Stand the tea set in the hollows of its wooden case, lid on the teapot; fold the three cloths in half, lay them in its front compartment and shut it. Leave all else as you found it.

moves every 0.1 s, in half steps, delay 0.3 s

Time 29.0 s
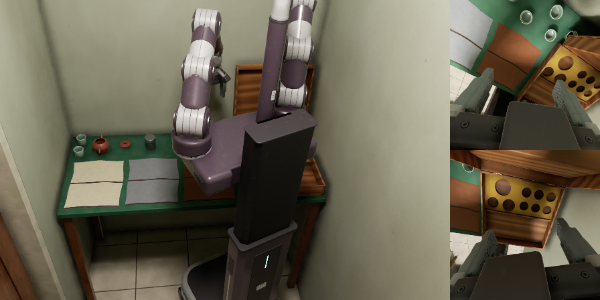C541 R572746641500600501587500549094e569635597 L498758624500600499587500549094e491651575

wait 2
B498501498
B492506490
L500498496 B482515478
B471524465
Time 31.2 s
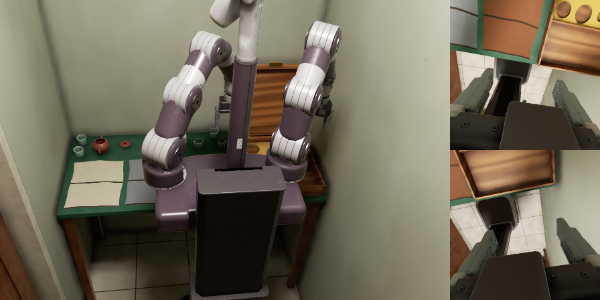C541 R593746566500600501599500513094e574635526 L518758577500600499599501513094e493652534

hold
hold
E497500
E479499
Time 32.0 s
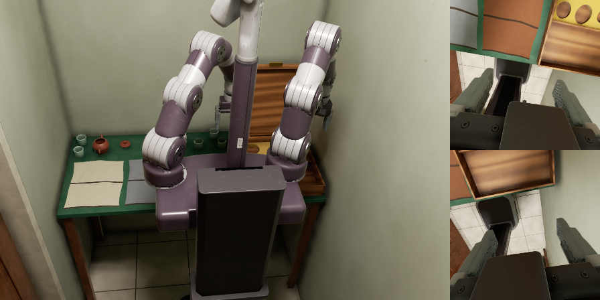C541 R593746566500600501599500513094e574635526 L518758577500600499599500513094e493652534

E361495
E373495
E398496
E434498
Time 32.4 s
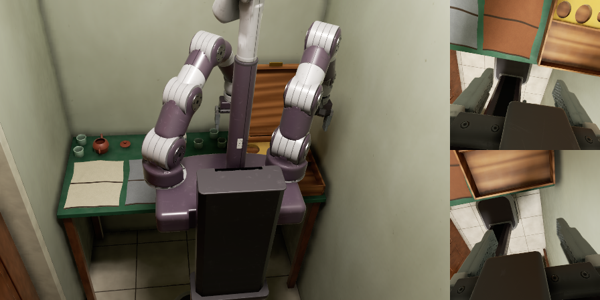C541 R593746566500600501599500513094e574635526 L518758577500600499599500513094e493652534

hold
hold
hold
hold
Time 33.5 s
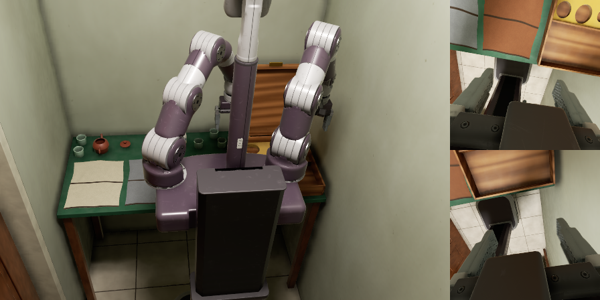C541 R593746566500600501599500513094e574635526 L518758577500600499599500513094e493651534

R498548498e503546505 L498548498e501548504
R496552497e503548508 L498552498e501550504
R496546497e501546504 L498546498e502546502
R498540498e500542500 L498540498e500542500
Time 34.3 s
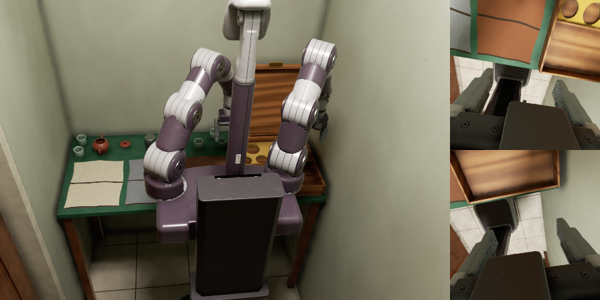C541 R593761566500600501599500513094e574650527 L518773577500600499599500514094e494667534

R498540498e500542500 L498540498e500542500
R498540498e500542500 L498540498e500542500
R498540498e500542500 L498540498e500542500
R498536498e500542500 L498538498e500542500
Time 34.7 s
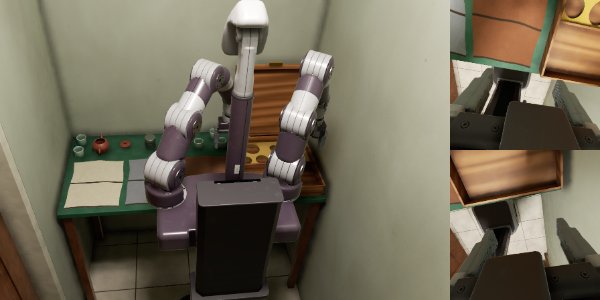C541 R593770566500600501599500513094e574659527 L518782577500600499599500514094e494676534

R498532498e498540498 L498534498e498540498
R498524498e497534494 L498524498e497532495
R498512498e497520494 L498512498e499518496
hold
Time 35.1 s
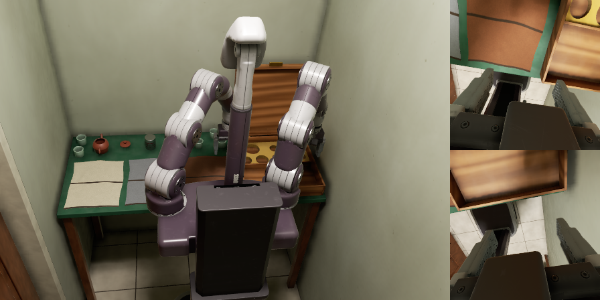C541 R593780566500600501599500513094e574668527 L518792577500600499599500514094e494685534

R498498498
hold
hold
hold
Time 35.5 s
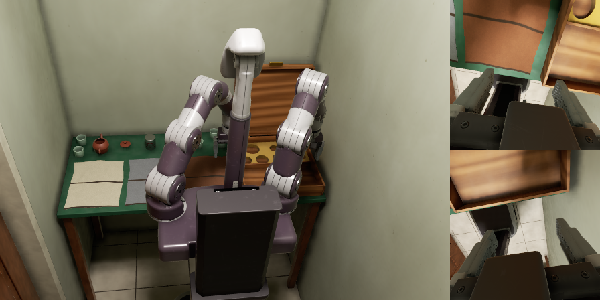C541 R593783566500600501599500513094e573673525 L518795577500600499599500514094e493689533

B506499500
B517498500
L498500502 B531497500
B543495500
B553494500
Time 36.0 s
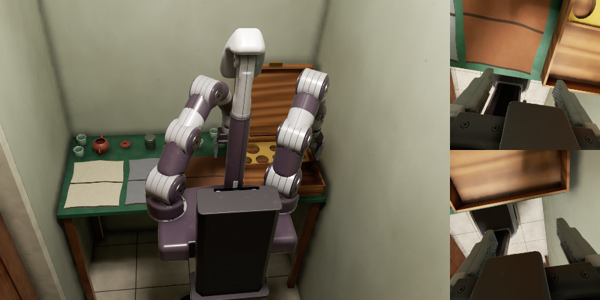C541 R593783566500600501599500513094e574673526 L518795577500600499599500514094e493689534

B559493500
B560493499
B557493499
B550494500
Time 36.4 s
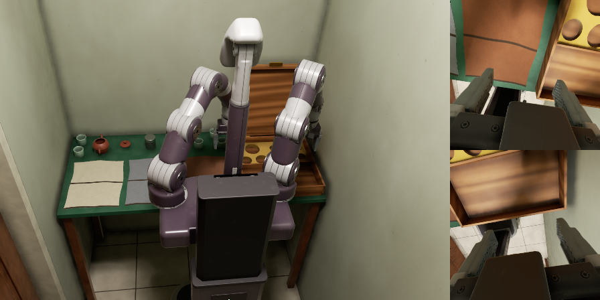C541 R593783583500600501599500513094e573673543 L518795594500600499599500514094e493689551

B540496500
B527497500
B513498500
hold
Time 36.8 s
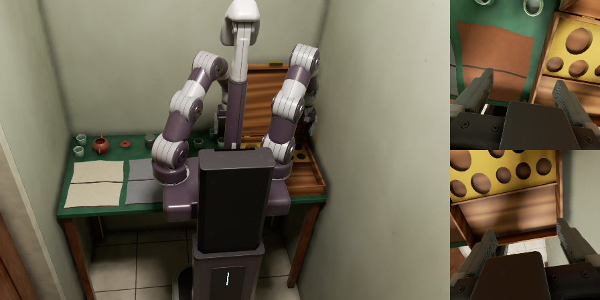C541 R593784608500600500599500513094e573673566 L517796619500600499599500513094e493689575

hold
hold
hold
hold
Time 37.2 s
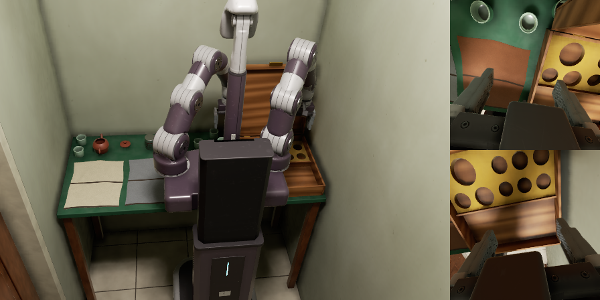C541 R593783614500600501599500513094e573672573 L517795625500600499599500513094e492689582

hold
hold
hold
hold
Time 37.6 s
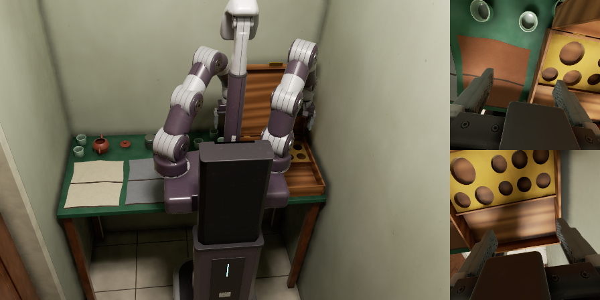C541 R593783614500600501599500513094e573673574 L517795625500600499599500513094e492689582

hold
R492500501 L488500498
R486502502502504500500 L475500494502498500500
R475506503504506499500 L453500491504494501500
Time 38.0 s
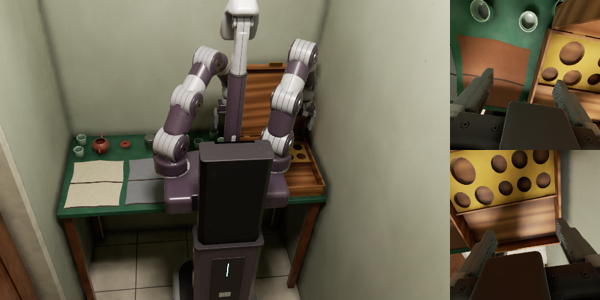C541 R593783614500600501599500513094e573673574 L517795625500600499599500513094e492689582

R463508505506508499496 L435500489506490503496
R454512508506512499500 L415502488506490503500
R448514511506514499500 L405502487508488503494
R446516513508512499500 L401502486508488503500
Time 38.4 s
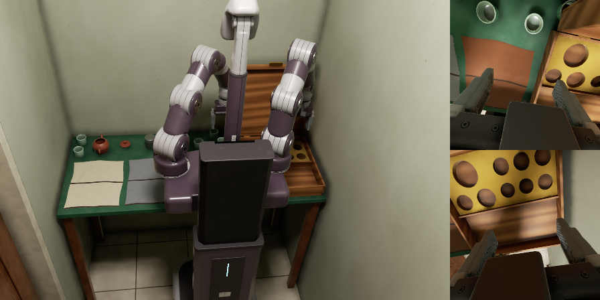C541 R590784615500600502599499511094e572673574 L512796625500600500599500515094e490687582

R446516511508512499496 L401502486508488503500
R448516511508512501500 L401502486507488505500
R448516511508514501500 L399504484507486505496
R448516511508514499500 L399504484507486505500
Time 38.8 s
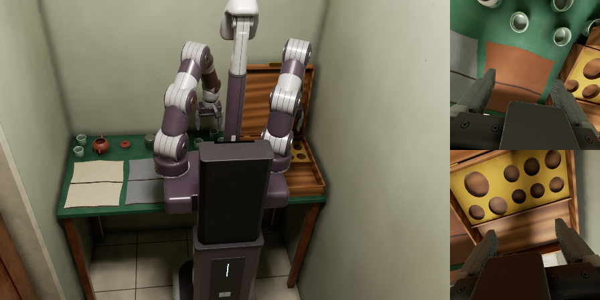C541 R580788618502600507600498502090e567673576 L494796623498600505597501524088e481683580

R446516511508512499496 L399502486507488505500
R446516511508512499500 L399502486507488505500
R448516511508512501500 L401502486507488505497
R448516513508514501500 L401502486507488505500
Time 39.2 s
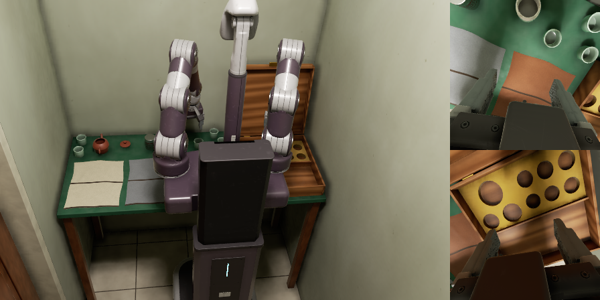C541 R569791621503599512600497492086e563675578 L473798620495599510595501533084e470681578

R450516513508514499496 L399502486507486505500
R450516511508512499500 L399502488507486505500
R450516511508512499500 L399500488507488505496
R450516513508512499500 L399500488507488505500
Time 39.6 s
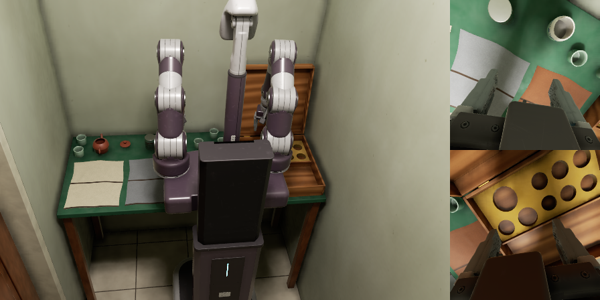C541 R558795624505598517598498483082e556677581 L452799618492599515591502540081e460680576

R450518513508512501496 L399500488507486505500
R451518515508512501500 L397500488507486505500
R453518516508512499500 L396500490507488505496
R453520516508514499500 L396502492507488505500
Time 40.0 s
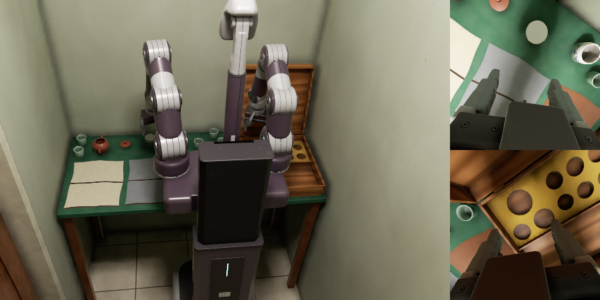C541 R547799627508597521597498474078e550682581 L432800615488597519587501549077e448681575

R455522518508514501496 L394506491507486505500
R457522520508514499500 L394508491507484505500
R457522520508514497500 L394510491507484507496
R459522520508514497500 L392512493507484507500
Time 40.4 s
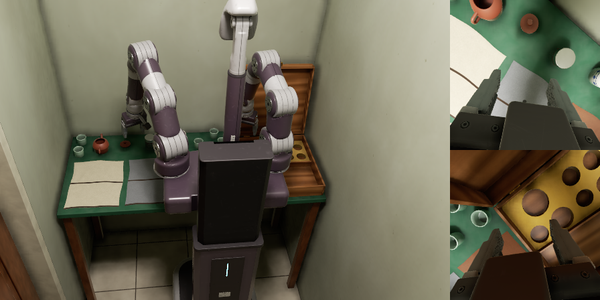C541 R538803630511596525594498466074e543689581 L414801613485596522583501556073e437683574

R460524523508514497496 L392514495507482507497
R462526525508514497500 L393518497507480507500
R462526525508514499500 L395522499509480509500
R464526525508514499500 L397524498509482509500
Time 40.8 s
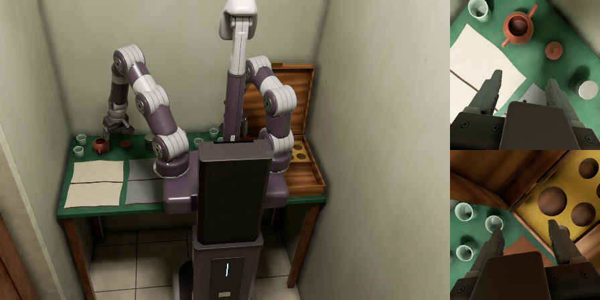C541 R529808634515595529590499456070e537697584 L393804612478594525576501565069e425688574

R466526524506512497500 L406522497507482509500
R480516513504506499500 L438510497
R494504503502502500497 L474500498
L494494497
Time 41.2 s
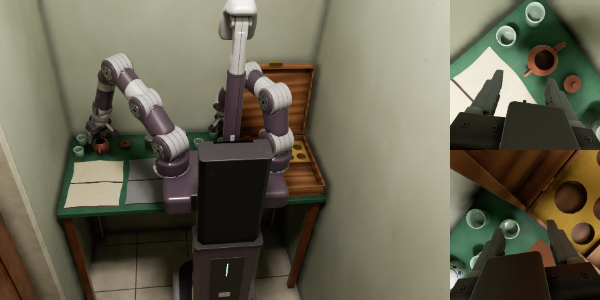C541 R519814640521592532584500446066e530705587 L369810612469592526566500575066e414697573

hold
L500496498500498502500
Le500500502
L500500498500498502497
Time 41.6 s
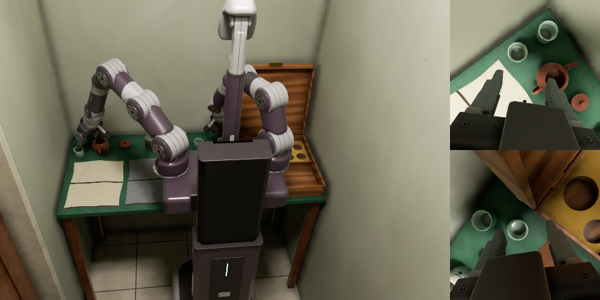C541 R516816642523592533582500443063e527709588 L361812612467591526562500578066e411701573

R495504505502502500500 L480504499501496504500
R484514512504506499500 L454512498503490505500
R480516513504508499500 L450514497503490505500
R484510510502506498500 L462512497502492502500
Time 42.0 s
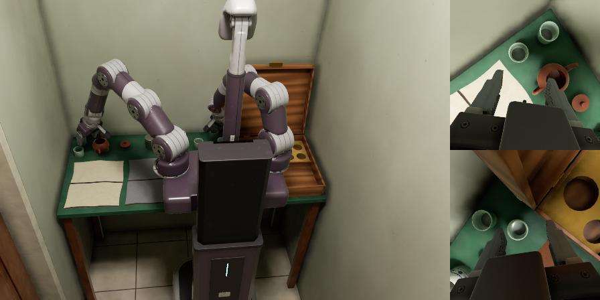C541 R516816642523592533582500443063e527709588 L361812612466590525561501579063e411702572

R493504505 L482504498
Le487498506
R502498498502500500500 Le490496503
Le490496501
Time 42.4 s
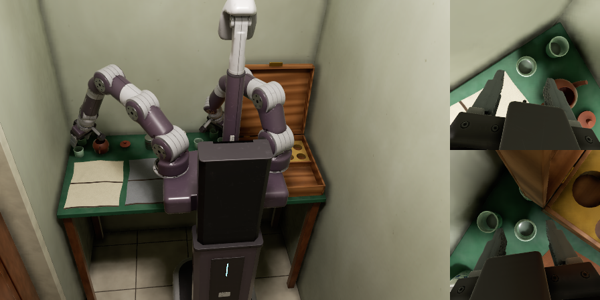C541 R512819645526591534580500440063e524713590 L352816612462589525556501583063e407707572

Le490498501
Le492496501
L502498498
R504496499 Le492498501
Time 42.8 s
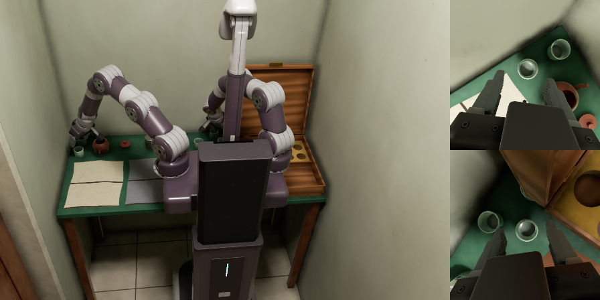C541 R512819645526590534580500439063e523714590 L351815612462589525556501583063e407708572

R506496497 Le492496501
Le492496501
Le492496501
Le492496501
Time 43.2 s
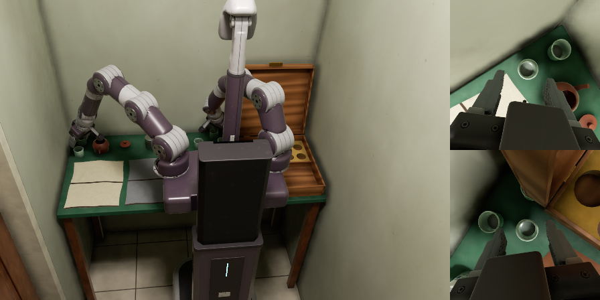C541 R512819645526590534580500439063e523714590 L351816612462589525556501583063e407708572

Le492496501
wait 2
R502502498
R500508498
R500518498500500502500
R502526498
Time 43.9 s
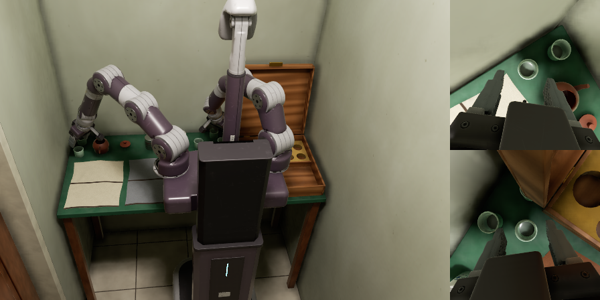C541 R513819645526590534580500439063e524713590 L351816612462589525556501583063e407708572

R502534498
R500538500
R500536500
R500532498
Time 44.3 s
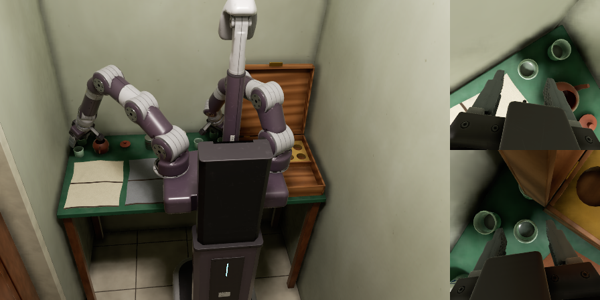C541 R513824645525591534579501439063e523716591 L351816612462589525556501583063e407708572

R500522498500500502500
R500512498
hold
R502500498
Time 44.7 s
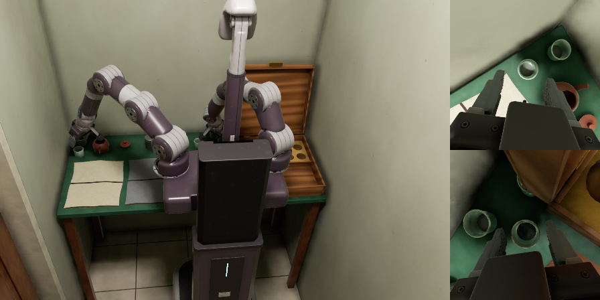C541 R512831645525591534579500439063e522723593 L351816612462589525556501583063e407708572

R502498498502500500497
hold
R502498498500500500497
hold
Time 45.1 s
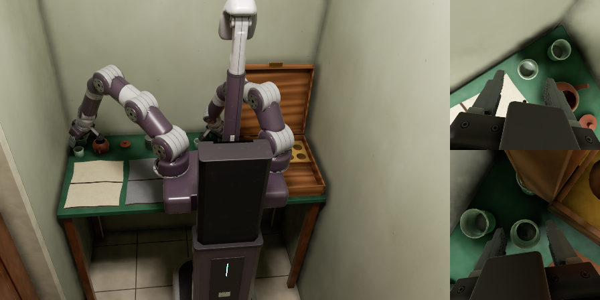C541 R512833645525591534579501439061e522724593 L351816612462589525556501583063e407708572

R502500498500500500497
hold
R502498498500500500497
hold
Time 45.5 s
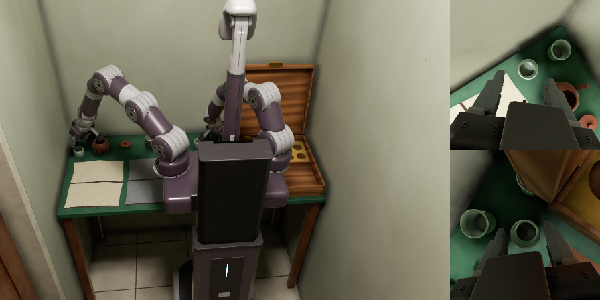C541 R512832645525591534579501439054e522724593 L351816612462589525556501583063e407708572

R502498498500500502497
hold
R502498498500500500497
hold
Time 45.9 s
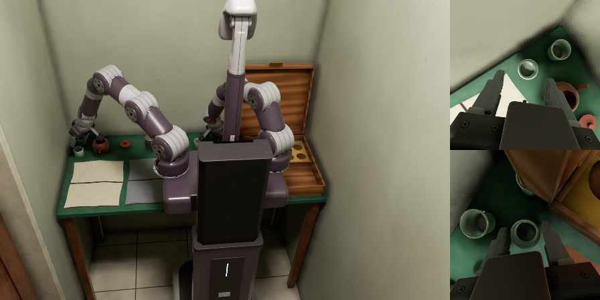C541 R512832645525591534579501439048e522724593 L351816612462589525556501583063e407708572

R502498498500500500497
hold
R502500498500500500497
hold
hold
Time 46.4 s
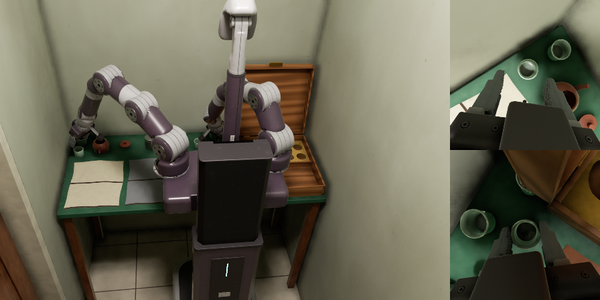C541 R512832645525591534579501439044e522724593 L351816612462589525556501583063e407708572

hold
R501490496
R501478492
R502456486
R503436478
R506420473
R515416468
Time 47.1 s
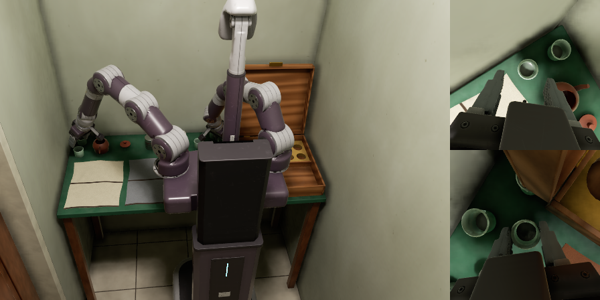C541 R512831645525591534579501439044e522722592 L351816612462589525556501583063e407708572

R541430467500506500500
R569452467500514500500
R589474470500518498500
R597490471498518498500
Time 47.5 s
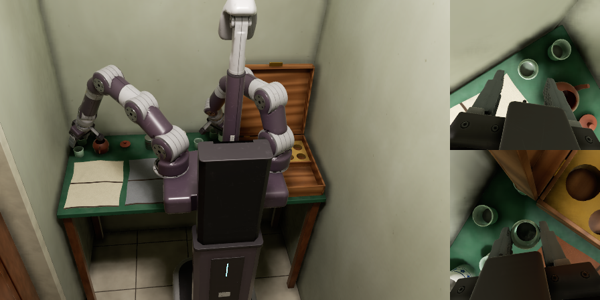C541 R513816639524591534580501439044e525709586 L351816612462589525556501583063e407708572

R599496473498518498500
R600496478500518498500
R601498484500518498500
R602498492500518498500
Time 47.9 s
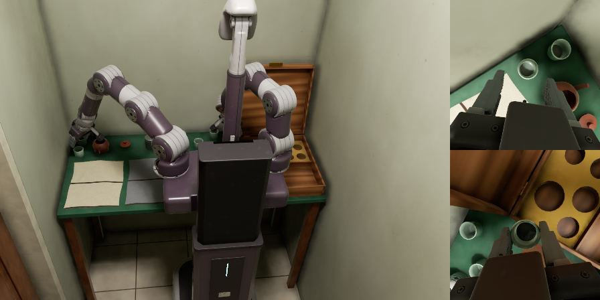C541 R527810634527591532574502433044e535701581 L351816612462589525556501583063e407708572

R601500502500516498500
R602502508500516498500
R599502516500516500500
R598502520500516500500
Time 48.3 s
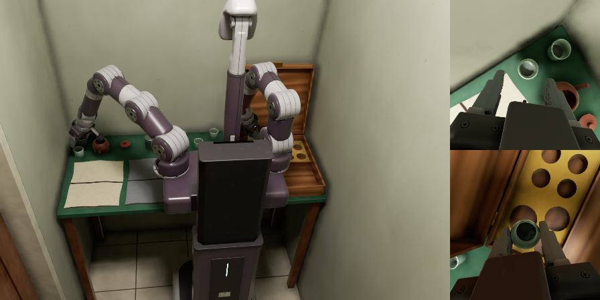C541 R547809630531591528565501424044e544699579 L351816612462589525556501583063e407708572

R598502524500516498500
R598502524500516498500
R598502522500516498500
R598504524502516498500e548510531
